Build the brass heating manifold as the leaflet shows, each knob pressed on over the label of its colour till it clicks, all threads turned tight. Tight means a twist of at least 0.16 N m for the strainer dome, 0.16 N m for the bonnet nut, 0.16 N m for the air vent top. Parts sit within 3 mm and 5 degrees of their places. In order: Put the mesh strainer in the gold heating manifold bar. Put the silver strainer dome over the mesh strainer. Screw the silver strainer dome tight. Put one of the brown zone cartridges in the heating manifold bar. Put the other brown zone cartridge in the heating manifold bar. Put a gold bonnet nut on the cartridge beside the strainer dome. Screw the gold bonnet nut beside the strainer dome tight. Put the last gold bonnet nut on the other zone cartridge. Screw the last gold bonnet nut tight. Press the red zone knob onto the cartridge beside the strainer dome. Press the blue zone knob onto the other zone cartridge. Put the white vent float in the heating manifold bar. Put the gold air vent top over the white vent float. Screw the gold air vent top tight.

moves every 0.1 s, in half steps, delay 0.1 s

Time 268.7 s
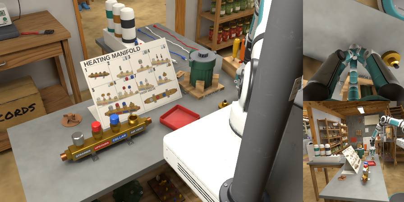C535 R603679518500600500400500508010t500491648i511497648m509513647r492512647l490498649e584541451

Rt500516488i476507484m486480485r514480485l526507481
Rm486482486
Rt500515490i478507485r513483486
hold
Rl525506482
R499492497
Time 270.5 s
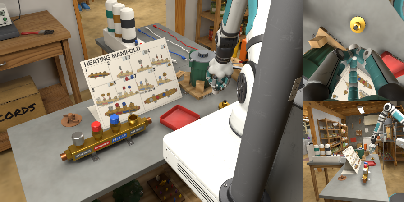C535 R561658499501596527407511465007t500492646i510497647m508511646r492510646l491498648e560510430

R405482454504474500500
R405482454502474501500
R402484455501472503500
R402484455499472502500
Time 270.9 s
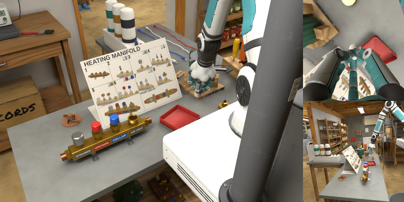C535 R539654490495596529416512447007t500492646i510497647m508511646r492510646l491498648e551505423

R402482455496474500500r513484487l526505482
R402482455494474499500
R402484455492474499500
R404484456488474497500
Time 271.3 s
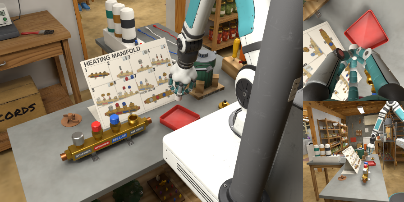C535 R518651480491597524428510431007t500491646i510497647m508511646r492510646l491498648e543503417

R403482457486474496500
R403482457485474494500
R403482457484474491500
R403482457484474491500
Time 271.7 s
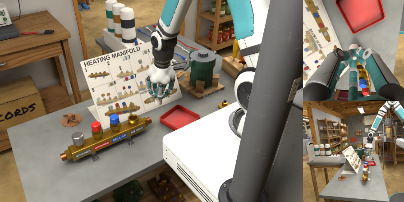C535 R496648471493599512443506418007t500491646i510497647m508511646r492510646l491498648e534503413

R407484459484474491500
R414488462486474492500
R432500470490478493500
R457510479493484495500
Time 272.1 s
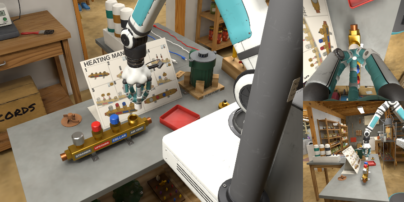C535 R478646463499600502459501409007t500491646i510497647m508511646r492510646l491498648e525506412

R481508489496490498500
hold
R504498500499500502500
hold
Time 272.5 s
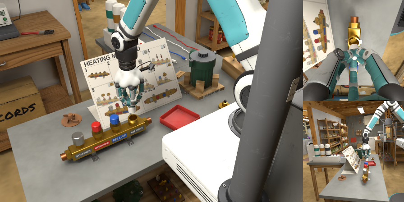C535 R475647461500600500464500407007t500491646i510497647m508511646r492510646l491498648e523508413

R502502501
R502520501
R504538502
R504538500
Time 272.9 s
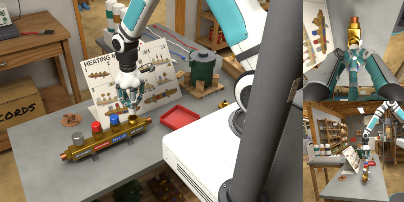C535 R475652461500600500463500407007t500491646i510497647m508511646r492510646l491498648e521510415

R504530500
R504526500
R503528499
R503532499
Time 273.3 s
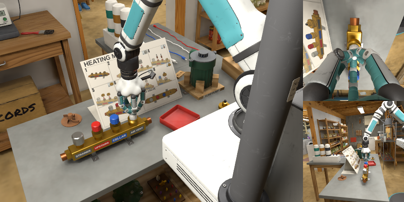C535 R475658462500600500463500407007t500491646i510497647m508511646r492510646l491498648e518514418

R503532499
R503518499i478506485m486483487l526504481
R503504499
hold
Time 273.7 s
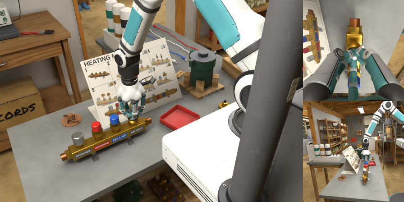C535 R475663462500600500463500407007t500491646i510497647m508511646r492510646l491498648e516516420

hold
Rt500508495i488504493m493491494r507492494l514502492
Rt500501500i499500500m500499500r501500500l501500500
Rt500499500i501500500m500501500r500501500l499500500
Rm500501500r500501500
Rt500500499i500500499m500501499r500500499l500500499
Rt500499499i501500499m501501499r500501499l500500499
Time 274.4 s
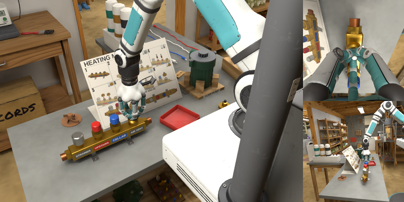C535 R475663462500600500463500407012t500489647i512497648m509513647r491512647l488498649e516516420

Rt500495499i505498499m503504499r497504499l496498499
Rt500492500i508497499m505507500r495507500l491496499
Rt500491500
Rr498504500l493497499
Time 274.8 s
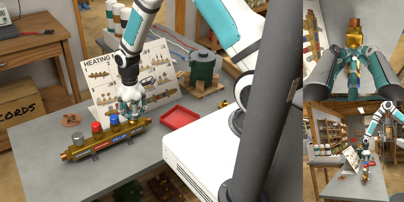C535 R475663461500600500463500407025t500482646i518494646m513518646r487517646l484495647e516516420

Ri502499500m500501500r500501500l495497500
Rm499499500r501499500
Rm498498500l499500500
Rl501500500
hold
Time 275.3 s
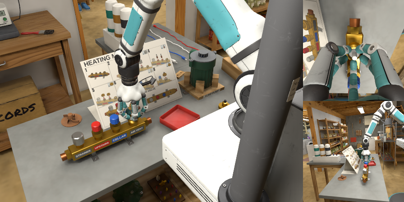C535 R475663462500600500463500407027t500479646i520494646m513518646r488517646l480493647e516516420

hold
hold
hold
R506498501
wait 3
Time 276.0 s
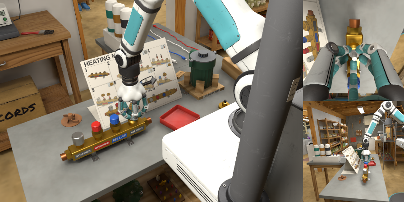C535 R476663462500600500463500407027t500479646i520494646m512517646r488517646l480493647e516516420

R512472503501500503500
R525450509503500503500t500498500i502499500m501502500r499502500l498500500
R559460519508502506500t500494500i505498500m503504500r496505500l494499500
R587488530513502510500t500492500i507498500m505506500r495506500l492498500
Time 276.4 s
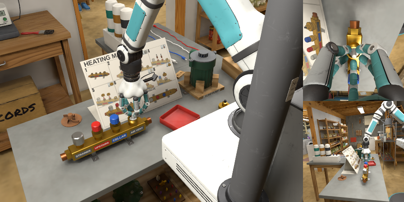C535 R479657463498600502463501407028t500478646i521493646m513518646r487518646l480493647e523510417

R602502536517502512500m504505500
R604504537518502510500
R602504536517504505500
R600504535516504503500
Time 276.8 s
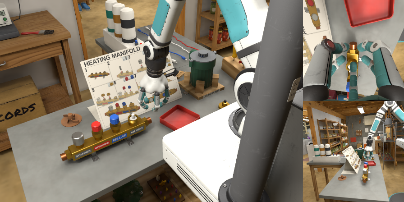C535 R501657471491599514461509408042t500471646i527492646m517523646r483523646l473491647e534506419

R600504535513502499500
R601504538510502498500
R600504540506504496500
R601504538502504495500
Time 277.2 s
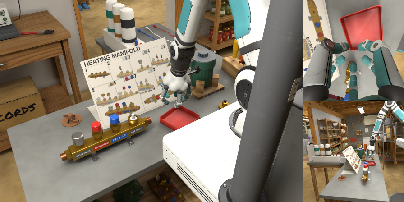C535 R522658480491597522459517410042t500471646i527491646m517524646r483523646l472491647e544506423

R601504538497502492500
R603504539495502491500
R603504539492504492500
R601502538488504493500
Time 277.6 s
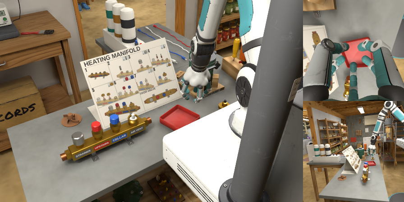C535 R544659488496598520458517411042t500471646i527491646m517524646r483523646l472491647e554508428

R599502537485502494500
R599504539483502495500
R599506539481502498500
R595510537483502499500
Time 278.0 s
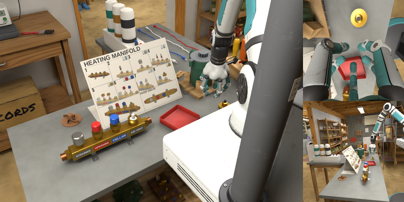C535 R565660496500600508457507410042t500471646i527491646m517524646r483523646l472491647e564514435

R571522527487502499500
R541532516492502499500
R517522505
hold
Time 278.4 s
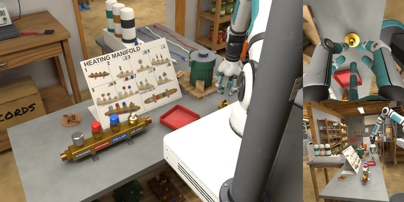C535 R579666501500600499456499410042t500471646i527491646m517524646r483523646l472491647e570521441

hold
hold
hold
hold
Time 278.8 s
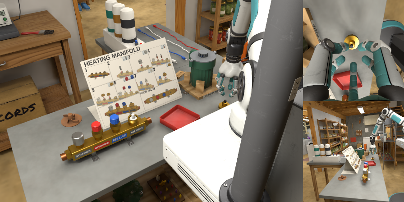C535 R579666501500600500456500410042t500471646i527491646m517524646r483523646l472491647e570521441

hold
R496498498
hold
R499498497
hold
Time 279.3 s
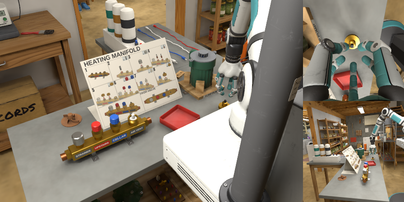C535 R578666501500600500456500410042t500471646i527491646m517524646r483523646l472491647e570521441

hold
R499526502
R497552503502500501500
R497560503
R499550502
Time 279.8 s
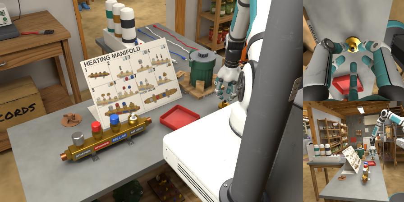C535 R578675502500600500456500410042t500471646i527491646m517524646r483523646l472491647e570527446

R501544498
R500540496
R499524497
hold
